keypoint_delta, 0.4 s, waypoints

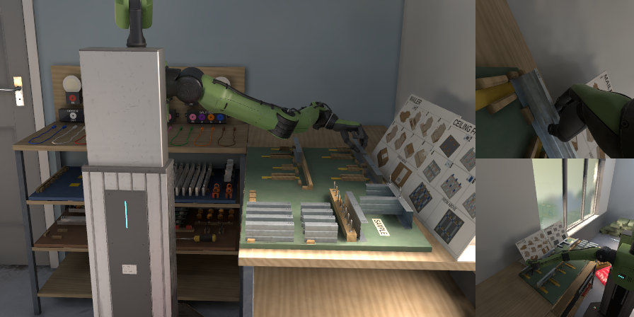R 475 526 1958, 39 81 -44, 92 -33 22, 4, tips 15 36 123, 23 56 124, 5 54 125, -10 43 56. Base. Camera 579, 0 28 96, 100 0 0

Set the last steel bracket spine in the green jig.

R496499501475509492526491504t500487501i500514501m501516500r500497509 B500500500
